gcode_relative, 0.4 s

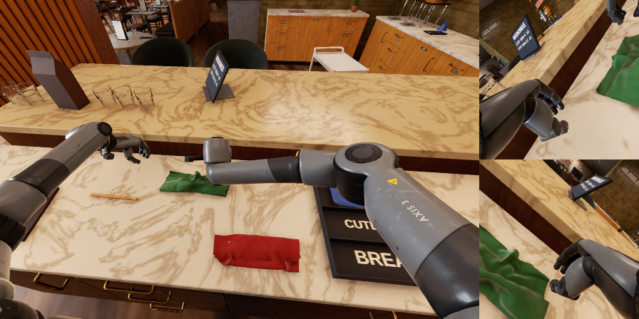R 622 133 83, 2 -1 -100, 100 6 2, 21, tips 17 30 123, 25 66 124, 6 68 124, -14 67 121. L 648 470 76, 8 -3 -100, -88 47 -8, 22, tips 17 -28 123, 25 -67 124, 6 -67 124, -14 -67 121. Base. Head 6 46. Camera 130 8 644, 69 7 -72, 10 -100 0

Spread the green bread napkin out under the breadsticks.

T1 G91 G1 X6.8 Y3.6 Z-3.6 A0.0 B-0.3 C-1.5 S20.9
T1 M100 (thumb) 0.0 0.7 0.3
T1 M100 (index) -0.3 -1.2 0.0
T1 M100 (middle) 0.0 -1.2 -0.2
T2 G91 G1 X-2.4 Y-48.5 Z-1.4 A0.2 B0.9 C9.2 S17.0
T2 M100 (thumb) 0.0 -8.8 -1.0
T2 M100 (index) -0.1 5.2 -1.0
T2 M100 (middle) 0.0 1.9 -1.1
